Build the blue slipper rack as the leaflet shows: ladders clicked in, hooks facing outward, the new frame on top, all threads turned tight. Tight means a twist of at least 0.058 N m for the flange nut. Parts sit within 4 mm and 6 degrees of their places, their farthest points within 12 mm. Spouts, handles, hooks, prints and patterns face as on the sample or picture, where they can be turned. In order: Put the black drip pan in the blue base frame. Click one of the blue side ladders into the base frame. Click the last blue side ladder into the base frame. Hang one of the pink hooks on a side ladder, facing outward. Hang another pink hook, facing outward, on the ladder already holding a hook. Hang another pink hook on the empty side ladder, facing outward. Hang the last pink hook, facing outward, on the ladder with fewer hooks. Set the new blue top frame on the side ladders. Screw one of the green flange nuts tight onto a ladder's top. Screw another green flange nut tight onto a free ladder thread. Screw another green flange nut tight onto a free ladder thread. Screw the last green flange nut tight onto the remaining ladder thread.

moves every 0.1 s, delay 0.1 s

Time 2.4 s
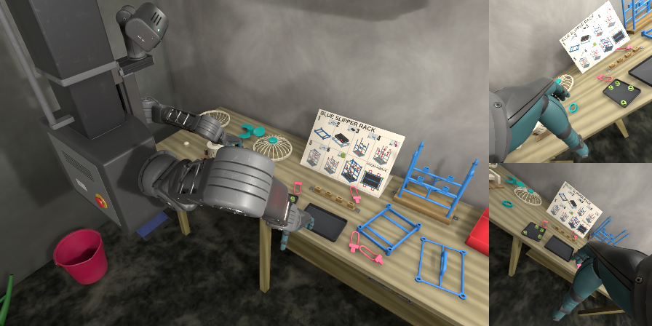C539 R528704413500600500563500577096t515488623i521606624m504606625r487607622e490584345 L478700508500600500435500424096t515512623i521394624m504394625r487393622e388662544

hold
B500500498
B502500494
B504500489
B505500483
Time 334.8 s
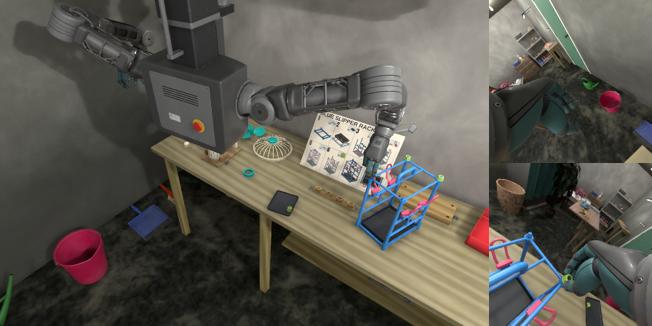C539 R608691472500600500438500422011t515534624i524559625m506560625r490543556e579591436 L361653593500600500578501562027t515474624i524432626m506433625r490460566e343571537

R500502500500501500500
R500504500500503500500
R500503500500507500500
R500502500500514500500
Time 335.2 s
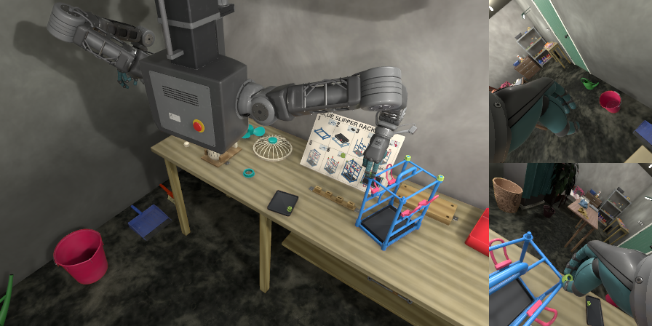C539 R608691471500600500434500425011t515534624i524559625m506560625r490543556e579592436 L361653593500600500578501562027t515474624i524432626m506433625r490460566e343570537

R500502500500530500500
R500502499500546500500
R500502499500554500500
R500502499500555500500
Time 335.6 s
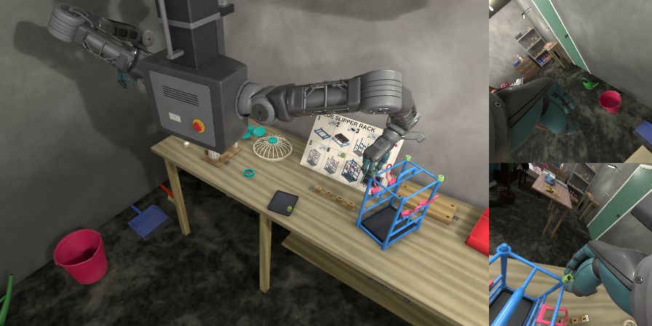C539 R608692471500600500403500476011t515534624i524559625m506560625r490543556e578592434 L362654593500600500578500562027t515474624i524432626m506433625r490460566e343570537

R500502499500555500500
R500502499500555500500
R500502498500555500500
R499502498500555500500
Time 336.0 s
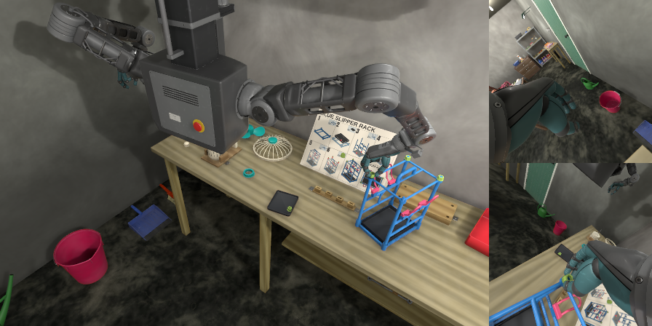C539 R608692471500600500416500554011t515534624i524559625m506560624r490543556e573586430 L361654593500600500578500562027t515474624i524432626m506433625r490460566e343571537

R499502498500555500500
R499502498500555500500
R499501498500555499500
R499501499500555499500
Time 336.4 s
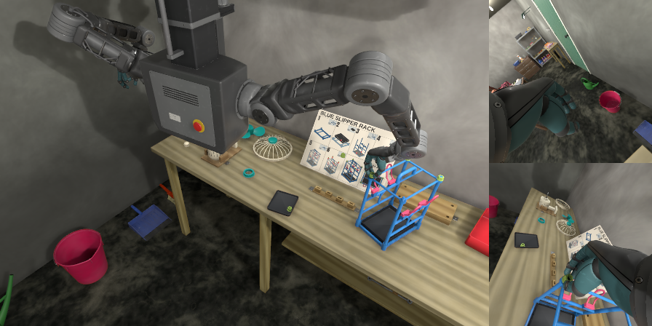C539 R608692471500600500482500598011t515534624i524559625m506560625r490543556e563577425 L361654593500600500578500562027t515474624i524432626m506433625r490460566e343571537

R498501499500555500500
R498501499500555500500
R499501499500554500500
R499501500500554500500
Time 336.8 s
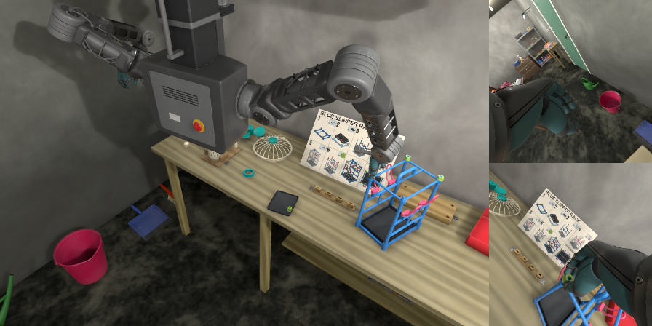C539 R608692471500600501560500580011t515534624i524559625m506560625r490543556e551574417 L361653593500600500578500562027t515474624i524432626m506433625r490460566e343571537

R498501500499554500500e480527468
R498501501499554500500
R499501502500554500500e509534486
R500500502500554499500
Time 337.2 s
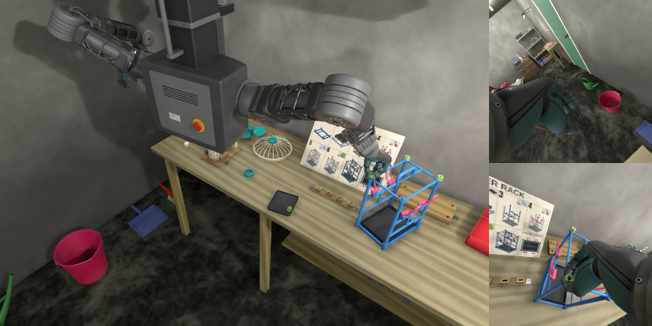C539 R607692471499600501599501511011t515534624i524559625m506560625r490543556e548586406 L361654593500600500578501562027t515474624i524432626m506433625r490460566e343570537

R500500502499554499500
R500500502499554500500
R501500502499554500500
R502500502499554499500
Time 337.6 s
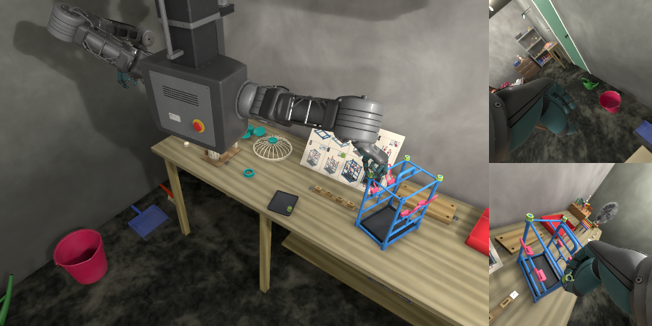C539 R607692471499600501576501435011t515534624i524559625m506560625r490543556e563600411 L361653593500600500578501562027t515474624i524432626m506433625r490460566e343570537

R502500502499555499500
R502500502499554500500
R502500501500550500500
R502500501500543500500
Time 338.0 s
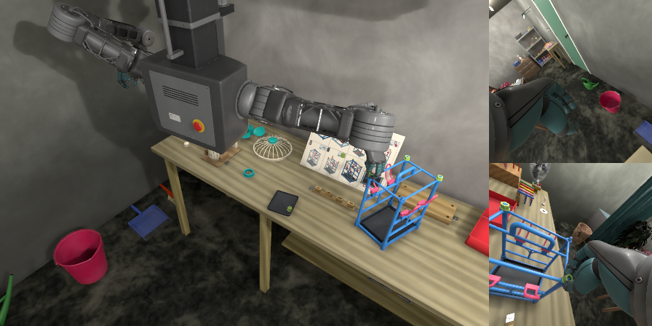C539 R607692471500600501508501400011t515534624i524559625m506560625r490543556e574611420 L361653593500600500578501562027t515474624i524432626m506433625r490460566e343570537

R502500500499525500500
R502500500499508500500
hold
hold
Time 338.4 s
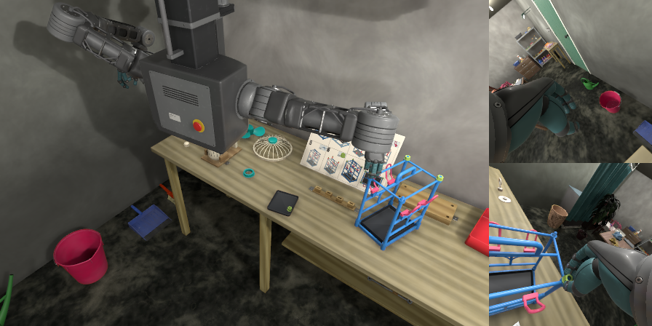C539 R607692472500600500485500401011t515534624i524559625m506560625r490543556e576613422 L361653593500600500578501562027t515474624i524432626m506433625r490460566e343570537

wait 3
R501500500
hold
hold
R500500500500498500500t501507498m500497499
R500499500500493500500t500502500i500499500m500499500
R500499500500481500500t500499500i500501500m500501500
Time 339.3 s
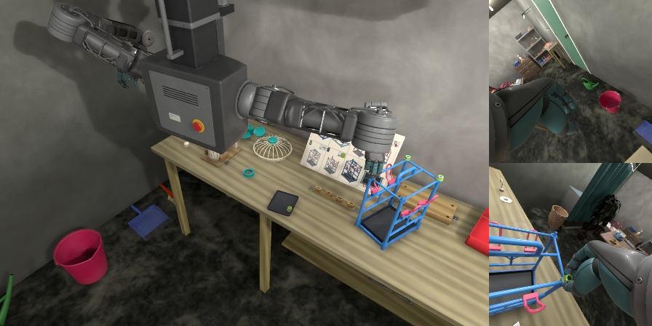C539 R607692472500600500488500401011t515533624i524559625m506560625r490543556e576613422 L361653593500600500578501562027t515474624i524432626m506433625r490460566e343570537

R501500500501468500500t500497500i500503500m500503500
R500500500501456500500t500495500i500505500m500505500e484486485
R499499499500449500500t500492500i500508500m500507500r500498504
R499499500500446500500t500494500r500499505
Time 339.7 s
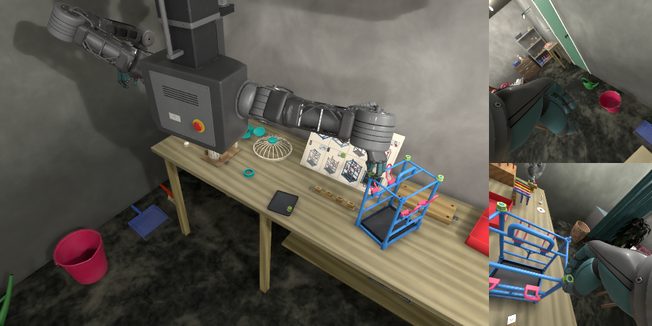C539 R608692472500600500540500408020t515529624i524563625m506564625r490543556e569607416 L361653593500600500578500562027t515474624i524432626m506433625r490460566e343570537

R500499499500445500500t500497500r500499505
R500500499501445500500r500499505
R500500499501445501500r500499505e459467484
R500500499500445501500r500499504
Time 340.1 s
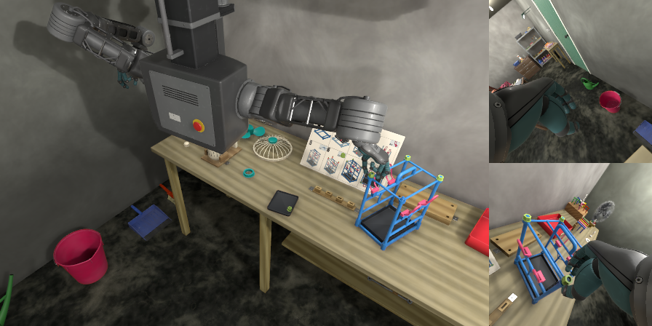C539 R608692471500600500595500467029t515525624i524568625m506569625r490541563e554592407 L361653593500600500578501562027t515474624i524432626m506433625r490460566e343570537

R500500499501446500500
R500500499501447500500
R501500498501447500500
R502499498501448500500
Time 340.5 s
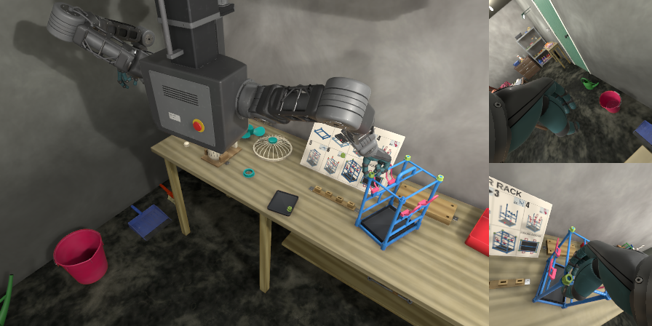C539 R607692471500600499589500547029t515525624i524568625m506569625r490540566e547579410 L361653593500600500578501562027t515474624i524432626m506433625r490460566e343570537

R502499499501448501500
R502500499501447501500e531488534
R502501500501446501500
R500500500500446501500
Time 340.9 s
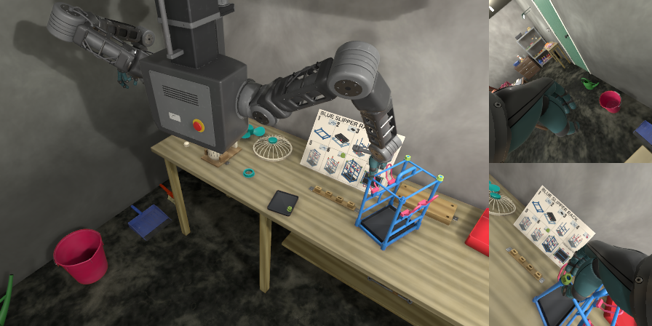C539 R608692471501600500528500596029t515525624i524568625m506569625r490540566e558573424 L362654593500600500578501562027t515474624i524432626m506433625r490460566e343571537

R500500500500446501500
R500500500500446501500
R500500501500446501500
R500500501500446501500
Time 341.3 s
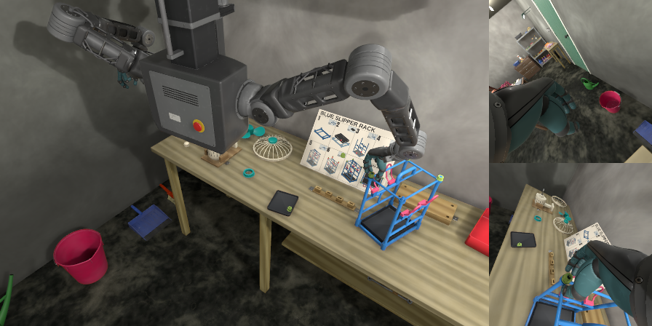C539 R608692471501600500449500586029t515525624i524568625m506569625r490540566e570580431 L361653593500600500578501562027t515474624i524432626m506433625r490460566e343571537

R500501500500446500500
R500500500500446500500
R500500501499445500500
R500500501499445500500
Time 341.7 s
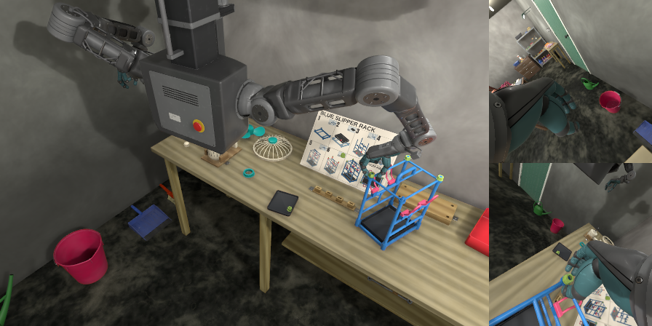C539 R608692471500600501402500520029t515525624i524568625m506569625r490540566e577587436 L361653593500600500578501562027t515474624i524432626m506433625r490460566e343571537

R500500500499446500500
R500500500500446500500
R500500501500446500500
R500499501500446500500
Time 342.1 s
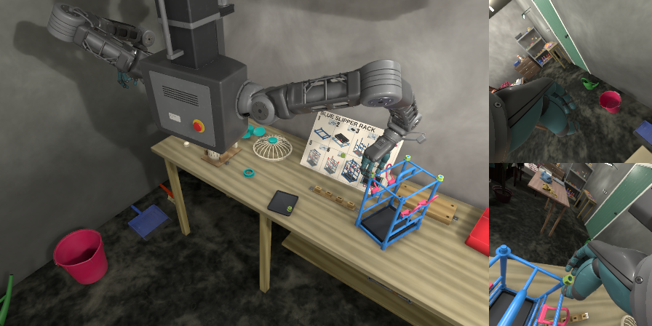C539 R608692472500600501419500442029t515525624i524568625m506569625r490540566e579588440 L361653593499600500578501562027t515474624i524432626m506433625r490460566e343571537

R500499500500445499500e496482511
R500500500500445499500
R499500500500446500500
R499500500500446500500
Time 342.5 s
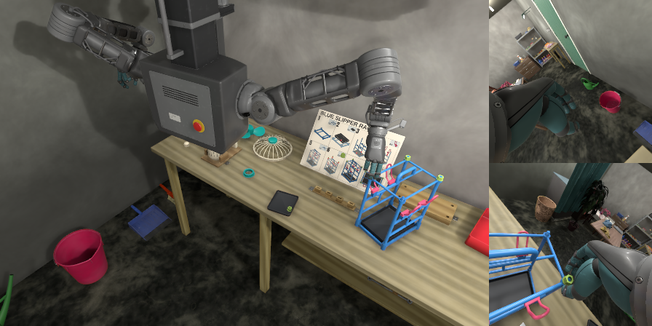C539 R608692472500600500488500401029t515525624i524568625m506569625r490540566e576580443 L361653593500600500578501562027t515474624i524432626m506433625r490460566e343571537

R500499500500445499500
R500499500500445499500
R500499500500446500500
R500500499500446500500e477483486
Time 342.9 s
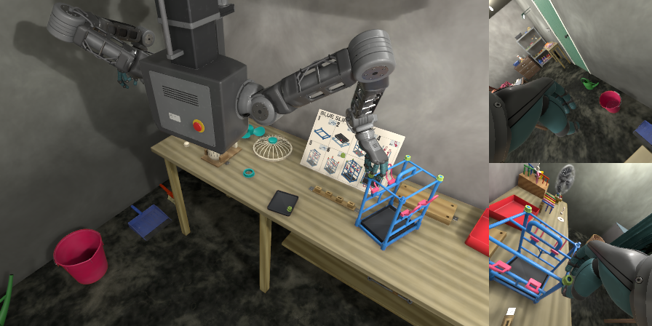C539 R608692472500600500565500424029t515525624i524568625m506569625r490540566e568569443 L361653593500600500578501562027t515474624i524432626m506433625r490460566e343571537

R500500499500446500500e476490476
R499500500500454500500e477498469
R499500501501466499500e480505468
R500500501501481499500e487506478
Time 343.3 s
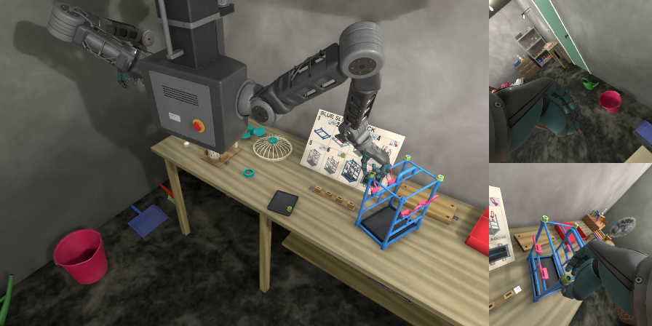C539 R607692471500600500599500487029t515525624i524568625m506569625r490540566e559567431 L361653593500600500578500562027t515474624i524432626m506433625r490460566e343570537

R501500500500493500500
hold
hold
R500500500t500503500i500497500m500497500e500503496
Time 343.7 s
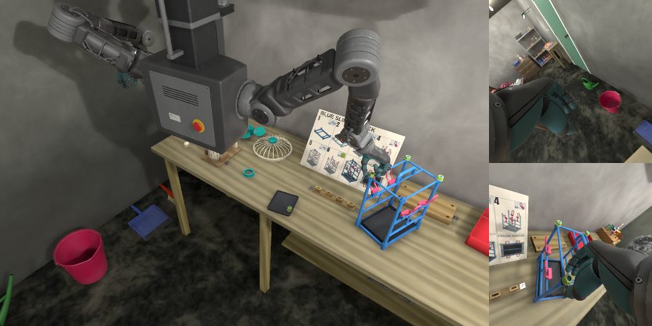C539 R608692471500600500600500498029t515525624i524568625m506569625r490540566e558568429 L361653593500600500578500562027t515474624i524432626m506433625r490460566e343570537

R500500501500502500500t500506500i500494500m500495500e499505493
Rt501505499i500498499m500498499r500500499e499506493
R500501500500502500500t500503500i500496500m500496500r500499500
R500501500500504500500t500503500i500496500m500496500r500500501
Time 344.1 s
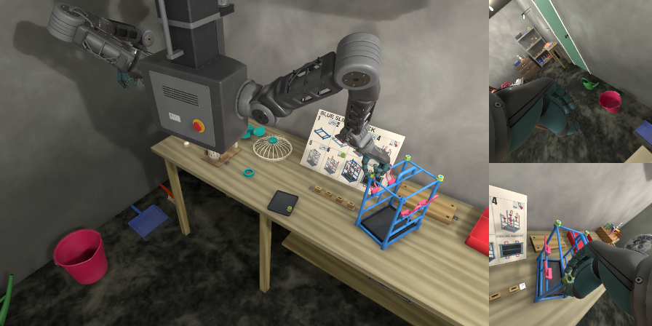C539 R607692472500600500600500496020t515530624i524564625m506565625r490540565e558570427 L361653593500600500578501562027t515474624i524432626m506433625r490460566e343570537

R500500501500506500500i500497501r500500501
R500499501500512500500t500503500i500496500m500496500
R501500500500521500500t500504500
R501500500500536499500t500501500m500499500
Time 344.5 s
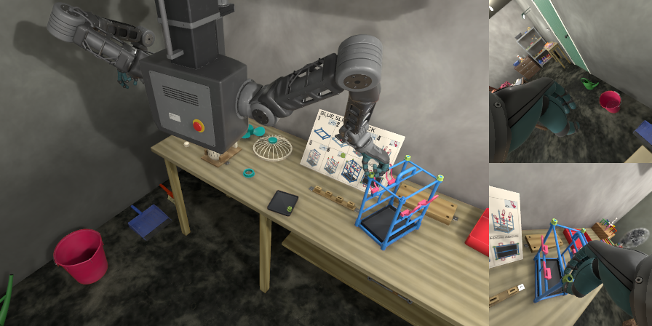C539 R607692472500600500598500481014t515532624i524560626m506561625r490540566e560571428 L361653593500600500578501562027t515474624i524432626m506433625r490460566e343570537

R501500500500548500500t501505499i499498499m500498499r500500498
R500501501500554500500t501510497i499496499m500496498r500500497
R500501501499555500500r500500497
R500501500499555501500t501510497i499495498m500494497r500500497
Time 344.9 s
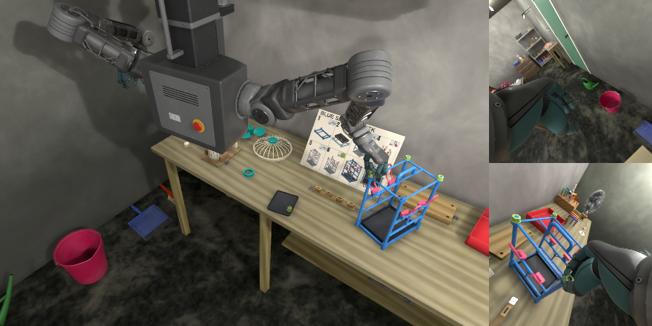C539 R608692472500600501562500422011t515534624i523558625m506561625r490540564e571585428 L361653593500600500578501562027t515474624i524432626m506433625r490460566e343570537

R500501500500555501500i499495498m500493497r500500497
R500501500500555500500r500500497
R500501500499554500500r500500497
R501501500500554500500m499494498r500501497
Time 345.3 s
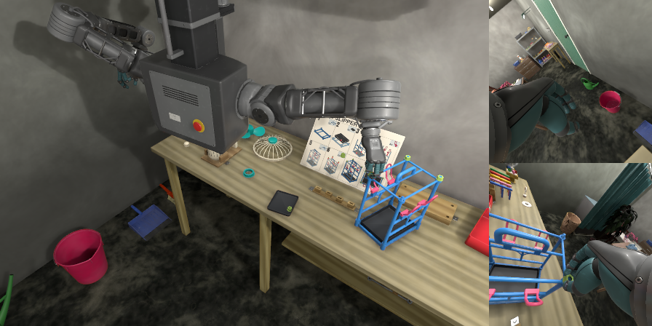C539 R608692472500600500484500401010t515534624i523557625m507560625r490540560e578600429 L361653593500600500578501562027t515474624i524432626m506433625r490460566e343570537

R501501500500555500500
R500501500500555500500
R500501500500554500500r500501498
R501501500500554500500
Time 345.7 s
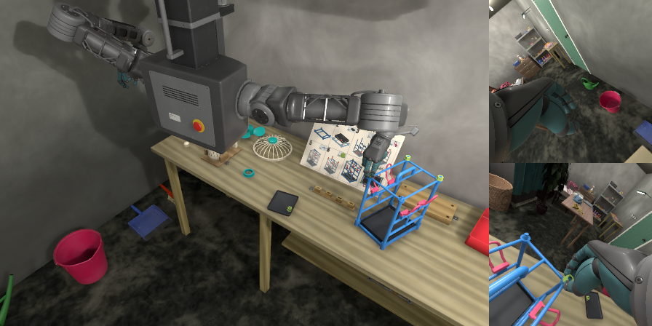C539 R608692472500600500417500445010t515534624i523557625m506560625r490541558e578603428 L361653593500600500578500562027t515474624i524432626m506433625r490460566e343570537

R501501499500554500500
R501501499500555499500
R500501498500555499500
R501501498500555500500
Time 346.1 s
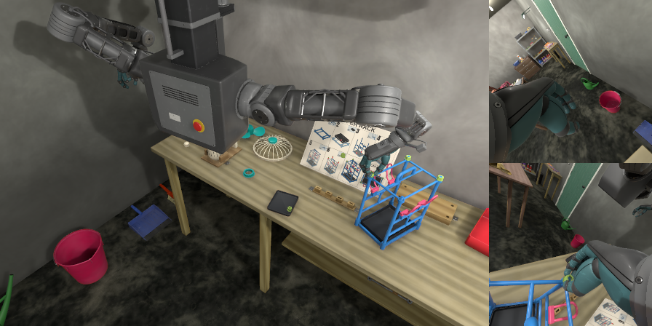C539 R608692472500600500403500523010t515534624i523557625m506560625r490542556e574595425 L361653593500600500578500562027t515474624i524432626m506433625r490460566e343570537

R500501498500554500500
R500501498500554499500
R499501498500555499500
R499501498500555499500
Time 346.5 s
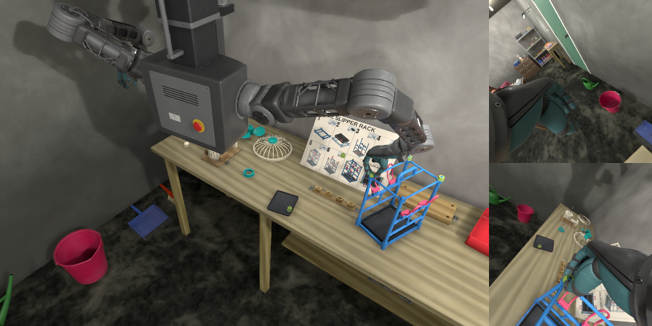C539 R608692472500600500451500587010t515534624i523557625m506560625r490542556e564584421 L361653593500600500578500562027t515474624i524432626m506433625r490460566e343570537

R499501498499555500500
R499500498499555500500
R499500499500554499500
R498500499500554499500
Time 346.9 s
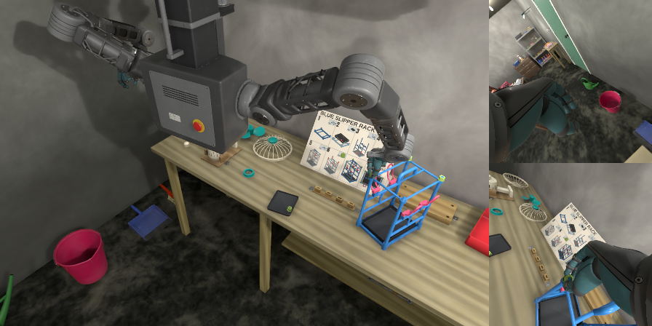C539 R608692472499600500531500595010t515534624i523557625m506560625r490542556e554576417 L361653593500600500578500562027t515474624i524432626m506433625r490460566e343570537

R498500500500554499500
R499500500500554500500e492504492
R499500501499554500500
R500500501499554499500
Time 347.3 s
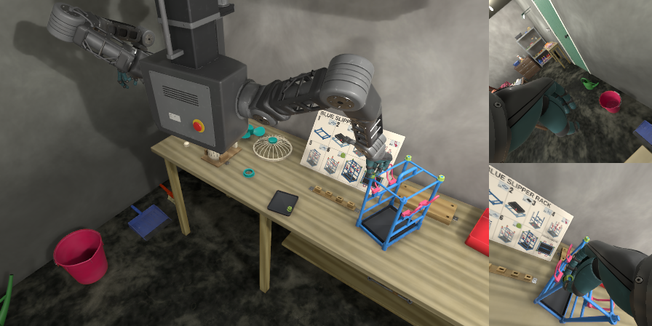C539 R608692471499600501591500542010t515534624i523557625m506560625r490542556e550577414 L361653593500600500578501562027t515474624i524432626m506433625r490460566e343570537

R499500501499554499500e523521501
R500500501500554500500
R500500502500554500500
R501500502499555500500t499509497i500496499m500493497r500501499
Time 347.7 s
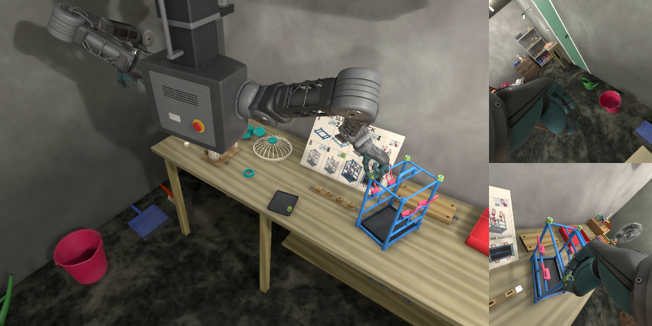C539 R607692471500600501593501462010t515534624i523557625m506560625r490542556e561588415 L361653593500600500578501562027t515474624i524432626m506433625r490460566e343571537

R501500502499555500500
R501500502499554500500
R501500502499553500500
R501500502499550500500
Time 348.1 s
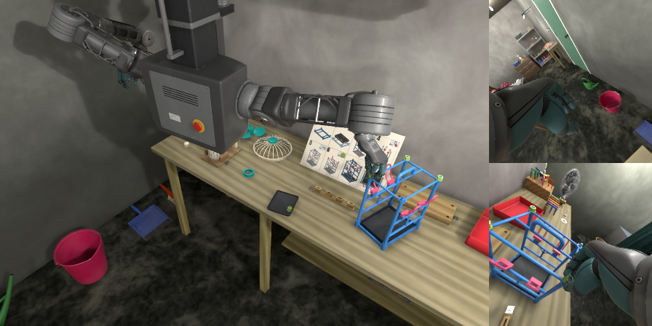C539 R607692471500600500535501406010t514534624i524556625m506560625r490543555e573604421 L361653593500600500578501562027t515474624i524432626m506433625r490460566e343570537

R501500501499543500500
R501500501500525500500
R501500501500509499500t501510497i499498499
Rt501508498i499499500m500494498
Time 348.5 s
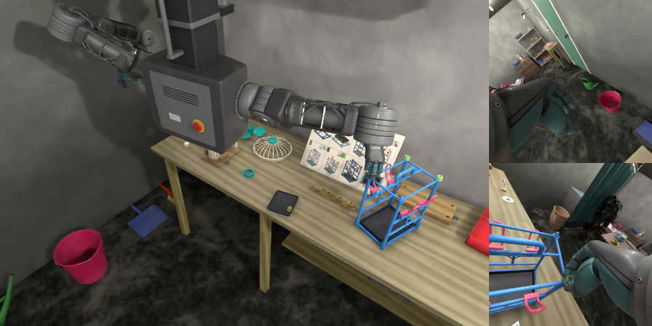C539 R607692472500600500485500401009t514534624i524556625m506560625r490543555e576610424 L361653593500600500578501562027t515474624i524432626m506433625r490460566e343570537

Rt501507499i499500500m500495498
R500499500500499500500t501505499m500496498
R500500499500496500500t500502499m500498499
R501500499500492500500t500499500i501500500m500501500
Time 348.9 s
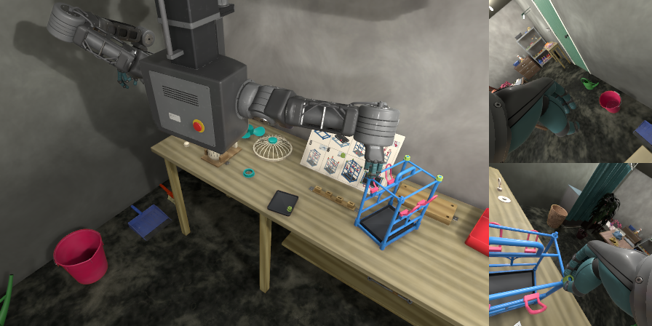C539 R607692472500600500485500401011t514533624i523557625m506560625r490543555e576609423 L361653593500600500578501562027t515474624i524432626m506433625r490460566e343571537

R500499500500481500500t500497500i501503500m500503500
R500499500500468500500t500496500i501505500m500505500
R500500499500456501500t500492500i500510500m500507500r500498505
R500500499500449501500i500509500r500499505
